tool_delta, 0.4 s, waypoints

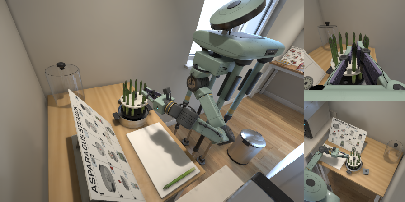R 17 371 574, -69 5 72, 72 -2 69, 10. Base. Camera 1423, 7 59 81, 99 -12 0

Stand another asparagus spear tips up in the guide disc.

R500500500500500500515 B500500500
